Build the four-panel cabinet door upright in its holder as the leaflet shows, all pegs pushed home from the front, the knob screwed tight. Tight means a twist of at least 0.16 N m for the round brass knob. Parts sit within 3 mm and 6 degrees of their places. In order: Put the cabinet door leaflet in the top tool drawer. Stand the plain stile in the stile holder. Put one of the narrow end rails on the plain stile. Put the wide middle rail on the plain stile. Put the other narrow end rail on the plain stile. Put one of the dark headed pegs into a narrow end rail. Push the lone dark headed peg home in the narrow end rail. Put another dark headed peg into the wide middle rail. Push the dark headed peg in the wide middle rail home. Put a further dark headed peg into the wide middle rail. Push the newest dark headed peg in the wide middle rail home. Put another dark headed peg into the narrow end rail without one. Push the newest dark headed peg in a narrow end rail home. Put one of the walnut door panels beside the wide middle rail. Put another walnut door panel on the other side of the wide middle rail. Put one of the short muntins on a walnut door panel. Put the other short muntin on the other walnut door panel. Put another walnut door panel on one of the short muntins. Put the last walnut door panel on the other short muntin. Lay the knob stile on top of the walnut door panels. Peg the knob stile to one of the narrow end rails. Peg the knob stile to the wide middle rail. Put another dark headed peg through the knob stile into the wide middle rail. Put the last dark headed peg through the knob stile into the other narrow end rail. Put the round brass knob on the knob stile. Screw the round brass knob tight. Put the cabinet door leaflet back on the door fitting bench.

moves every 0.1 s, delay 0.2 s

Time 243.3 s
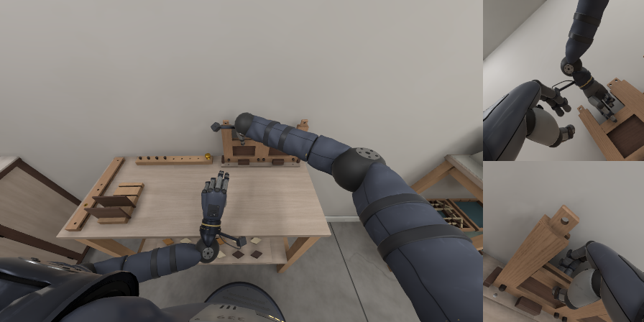C548 R502617391504599517502483599023t515528624i524565625m506566625r490543556l478542551e561566305 L481619339510517598480597485019t516469624i523436625m506435625r490460566l479461559e393616265 E512547

R502480462499499500500t500498500m500502500r500498506l500499504e529489498 L447517519477504516500t500498500i500501500m500502500r501500500l500499500e454437509
R512487454498495500500r500499504l501499506e540492494 L443511514478502513500t499506502i500497501m500497501r500500501l500500501e459430509
R522494453497490499500r500500503l501499505e550497488 L441506510479500511500t499510503m500495502
R533500455496484499500r500500502e557499482 L441502506480498510500
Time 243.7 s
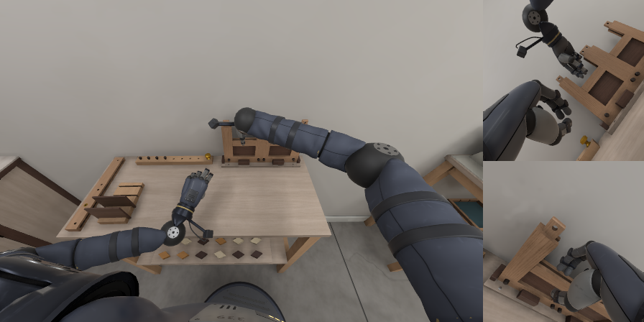C548 R502609382503599517501483599030t515524624i524570625m506569625r490540559l478540553e568563304 L464629348510548587457581461003t516460621i523442624m506442623r490460564l479461558e378598268 E512547

R540504455495480499500r500500502l500500502e563499474 L439498504481497509500
R542506455495479499500r500500502e562498468 L439495500481496507500
R542506455495478499500r500500502l500500501e558497463 L439493497482494505500
R542505455494478499500r500500502e554494459 L439491494482492503500
